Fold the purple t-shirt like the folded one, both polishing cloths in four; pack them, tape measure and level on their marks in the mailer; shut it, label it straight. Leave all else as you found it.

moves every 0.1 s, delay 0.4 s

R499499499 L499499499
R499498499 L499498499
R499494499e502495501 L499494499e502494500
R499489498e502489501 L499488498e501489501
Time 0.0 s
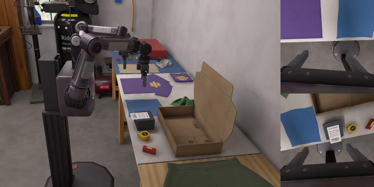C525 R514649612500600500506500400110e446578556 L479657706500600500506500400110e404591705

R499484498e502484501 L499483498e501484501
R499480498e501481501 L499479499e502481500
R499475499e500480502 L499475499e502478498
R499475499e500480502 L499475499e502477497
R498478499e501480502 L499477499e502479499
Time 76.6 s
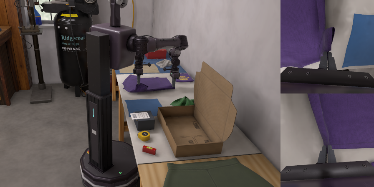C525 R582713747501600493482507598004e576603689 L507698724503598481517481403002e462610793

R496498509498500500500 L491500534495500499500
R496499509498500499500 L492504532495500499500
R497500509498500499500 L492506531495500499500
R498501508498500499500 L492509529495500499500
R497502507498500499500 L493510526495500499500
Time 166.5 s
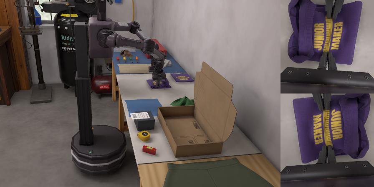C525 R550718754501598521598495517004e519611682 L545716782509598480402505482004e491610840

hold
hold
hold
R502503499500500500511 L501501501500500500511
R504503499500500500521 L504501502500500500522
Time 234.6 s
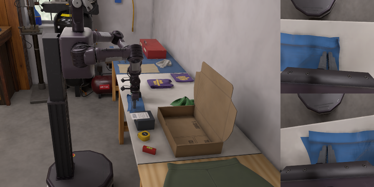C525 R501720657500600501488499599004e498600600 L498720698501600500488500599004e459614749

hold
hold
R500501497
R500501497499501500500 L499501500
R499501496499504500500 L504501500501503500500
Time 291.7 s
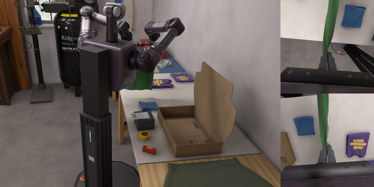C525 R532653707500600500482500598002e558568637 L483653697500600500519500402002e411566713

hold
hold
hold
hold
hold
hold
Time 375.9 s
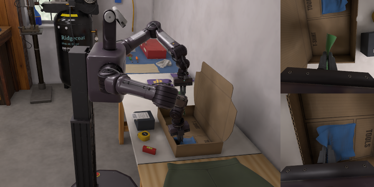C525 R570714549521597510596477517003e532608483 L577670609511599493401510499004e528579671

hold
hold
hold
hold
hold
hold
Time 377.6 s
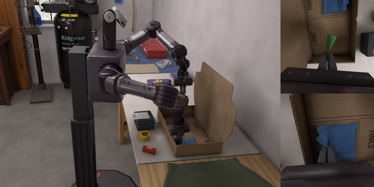C525 R568715549514598510597484517003e532608484 L577670609511599493401510499004e528579671

L498500496499515498500
L498500494498515498500
L498499492498515498500
R500499500 L498499490499515498500
R500495500 L498499489499515498500
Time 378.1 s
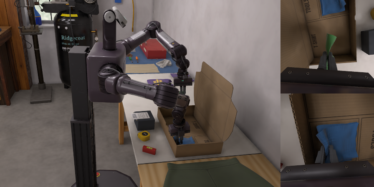C525 R568715549513599509597486517022e533608484 L577670608511599491401512511004e527579672

R499491500 L498499488498515498500
R498485500 L498500488498515498500e502498494
R498479500 L497500487498515498500
R498474500 L497499486498515498500
R497472500e497486498 L498499486499515498500
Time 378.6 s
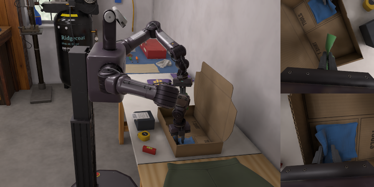C525 R569714549513599510597486517022e532607484 L576670603511598484409516539004e527579672

R497473500e497485499 L498499486499515498500
R497474499 L497499486498515498500
R495475493499501501500 L497499486498515497500
R494475487498502503500 L498499487498515497500
R492474478497502504500 L498499488498515498500
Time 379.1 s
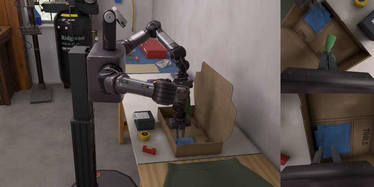C525 R568701549513599510597486517022e530600481 L575670595509597479425521562004e528578669

R489473470497502503500 L498499488499515498500
R488473464497503503500 L497499489499515498500
R488474461497503504500e475485479 L497499490498515498500
R488477463498502504500e475483484 L498499492498515498500
R489480467497502503500e479490486 L498500495499515498500
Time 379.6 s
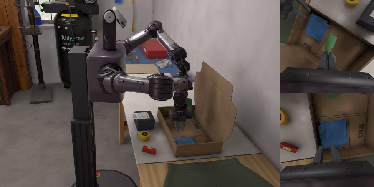C525 R564687541509599506598490515022e522594474 L574670588506596473447526580004e530578665

R492485476497502503500e487491493 L498500497499515498500
R495491484497502503500e494489500 L498499498498514498500
R497495493498502502500e500492504 L498499500498509498500
hold
R499499501 L499499501500500500500
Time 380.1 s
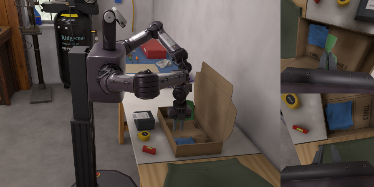C525 R558674522503600502599497511022e509588465 L573671583501595470473529592004e531577663

hold
hold
hold
hold
hold
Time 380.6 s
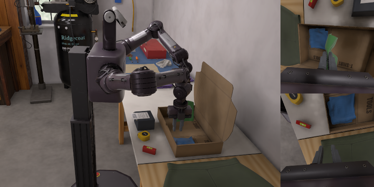C525 R557673519500600500600500509022e508586466 L573670583499595468483531593004e531577663

hold
hold
hold
hold
hold
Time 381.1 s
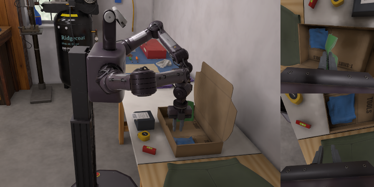C525 R557673519500600500600500509022e508586466 L573670583499595468483531594004e531577663

hold
hold
hold
hold
L500501495496500499500
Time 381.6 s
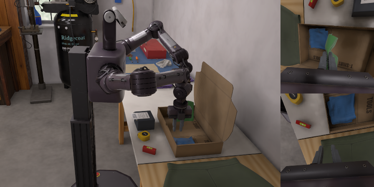C525 R557673519500600500600500509022e508586466 L573670583499595468483531594004e531577663

L501503487492500498500
L502506478490500497500
L502509470489500497500e509515496
L503511465489500498500e512518490
L505512462490501498500
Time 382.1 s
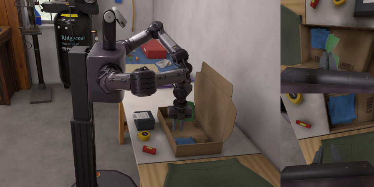C525 R557673519500600500600500509022e508586466 L574671580500593463483537592004e531580664

L505511463490500497500
L505510465490500497500
L505510467491500498500
L505510468492500498500
L506511468492500498500
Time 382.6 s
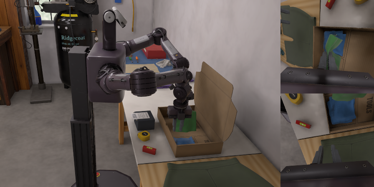C525 R557673519500600500600500509022e508586466 L575678560502584446485554583004e537590659

L505510469493500498500
L504507476493500498500e505514486
L503504484493500498500e503512492
L501501493
hold
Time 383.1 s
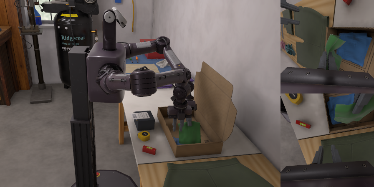C525 R557673519500600500600500509022e508586466 L578684542504575434487566574004e542602650

L498499501
hold
hold
hold
hold
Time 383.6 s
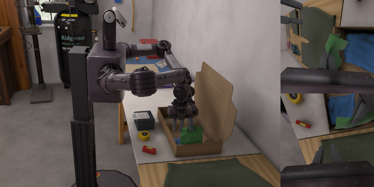C525 R557673519500600500600500509022e508586466 L579685537505571429488571570004e543604648

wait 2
L499504502499500499500
L499509503
L498513504498499500500
L498513506
L497511508498500499500
L497507510
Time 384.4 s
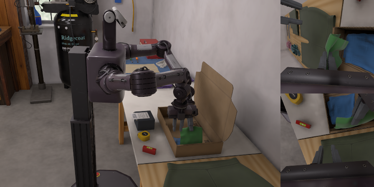C525 R557673519500600500600500509022e508586466 L579687537505570429488571569004e543606648

L496505513498500500500
L496504515
L495505516499500500500
L495505515498500499500
L496506514
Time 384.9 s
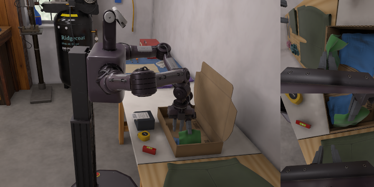C525 R557673519500600500600500509022e508586466 L578693541506568427488573567004e542610653

L496508514498500500500
L496509514
L496510514498500499500
L496511513
L496511511
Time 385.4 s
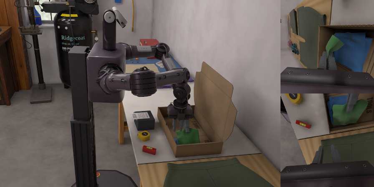C525 R557673519500600500600500509022e508586466 L577696549507566425488575565004e540612660

L497511511499500500500e499504502
L497512511e499506502
L497512511e498507503
L497513510
L497510508
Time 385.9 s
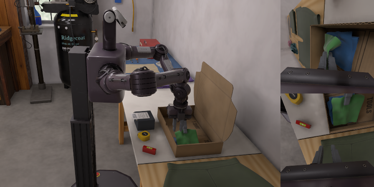C525 R557673519500600500600500509022e508586466 L576703555507564424489576564004e539615664

L498506506
L499502503
hold
hold
hold
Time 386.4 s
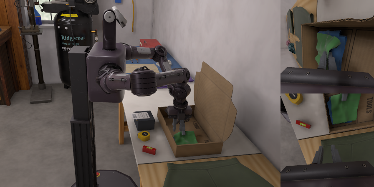C525 R557673519500600500600500509022e508586466 L575709560507564424488577563004e538618666

L499501501
L499503502500500500510
L499502501500500500505
hold
hold
hold
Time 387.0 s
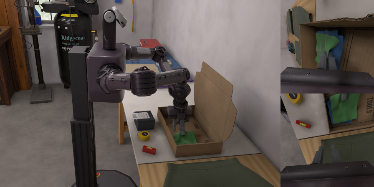C525 R557673519500600500600500509022e508586466 L575711561507564424488577563004e538619666

hold
L499498501500500500509
hold
L499498500500500499516
L499498500
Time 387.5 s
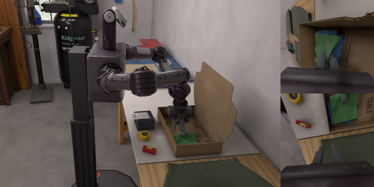C525 R557673519500600500600500509022e508586466 L575711561507564424488577563008e538619666

L499498500
hold
hold
L499498503
L498497506
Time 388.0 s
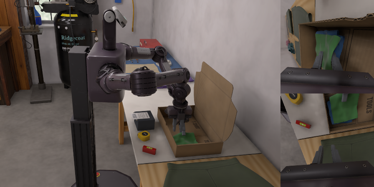C525 R557673519500600500600500509022e508586466 L575710561507564424489577563024e538619666

L498495509
L497493512
L497492515
L497491516
L497489515e492500514
L496488513501500501503e492499513
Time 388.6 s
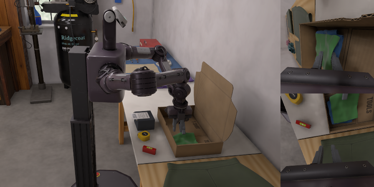C525 R557673519500600500600500509022e508586466 L575709563507564424489577563024e537617669

L496486512506497503500e496487507
L497483512511494504505e500476501
L498479512514493504500
L498475511515493504506
L496476512515493505500
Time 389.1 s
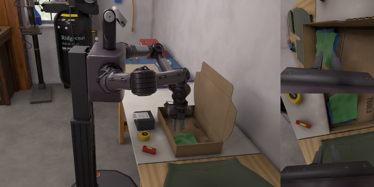C525 R557673519500600500600500509022e508586466 L574703571507566425487575565024e533613676

L496478513514492505500
L496481513512489505500
L496483515509487506503
L495484516508486506500
L494485518508486506500
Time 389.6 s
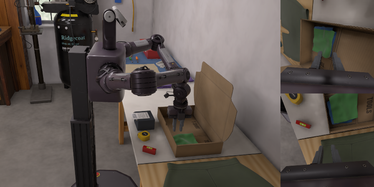C525 R557673519500600500600500509022e508586466 L573691578511584446473554579030e533597674

L493486518508486506500e497485495
L493486518508485507503e497485495
L492487519508485507500e498487495
L493487518508486506500
L493489518508486506500
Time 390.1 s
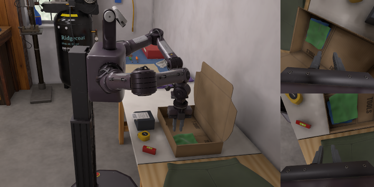C525 R557673519500600500600500509022e508586466 L571682587513593465448536577033e531589673

L493490516508486506503
L493491514508486506500
L494493512508486506500
L495495510508486506500
L496497507507487506500
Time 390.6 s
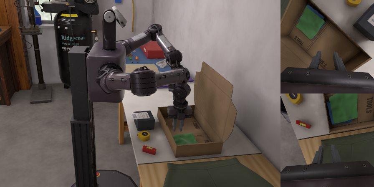C525 R557673519500600500600500509022e508586466 L568676596509598483424517563039e530582670

L497498504504492504500
L498499502502497501500
hold
hold
hold
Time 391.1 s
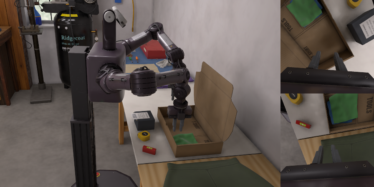C525 R557673519500600500600500509022e508586466 L566673602500600499410501543039e532580664

B499503500
B496508501
B493514502
B490520502
B488526503
